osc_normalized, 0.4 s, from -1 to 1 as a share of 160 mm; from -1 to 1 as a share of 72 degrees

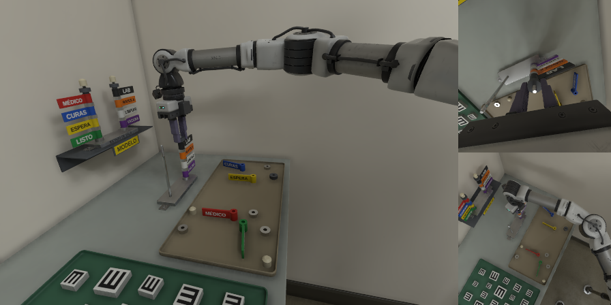R 885 170 164, -1 -2 -100, 42 -91 1, 25. Camera 256 467 381, 73 -57 -38, -63 -78 -5

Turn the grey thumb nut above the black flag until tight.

[-0.002, 0.002, 0.006, 0.006, -0.005, -0.388, 1.00]
